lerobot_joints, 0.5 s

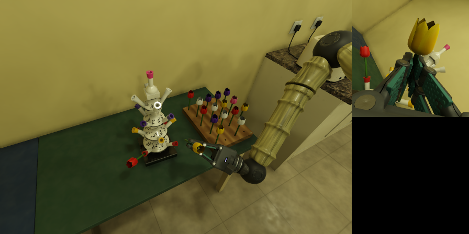R joints 92 56 36 129 -64 84 94, 641 -211 214, 91 30 28, 8 -79 60, 5. Torso joints 733. Base. Camera 506 109 706, 38 -58 -72, -82 -57 3
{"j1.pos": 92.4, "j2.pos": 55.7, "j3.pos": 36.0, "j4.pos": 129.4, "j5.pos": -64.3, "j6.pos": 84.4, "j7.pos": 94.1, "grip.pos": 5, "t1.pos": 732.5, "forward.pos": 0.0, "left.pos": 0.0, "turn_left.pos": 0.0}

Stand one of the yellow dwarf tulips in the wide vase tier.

{"j1.pos": 96.0, "j2.pos": 50.4, "j3.pos": 38.6, "j4.pos": 124.5, "j5.pos": -60.0, "j6.pos": 73.7, "j7.pos": 98.4, "grip.pos": 0, "t1.pos": 732.6, "forward.pos": -0.1, "left.pos": 0.0, "turn_left.pos": 0.0}
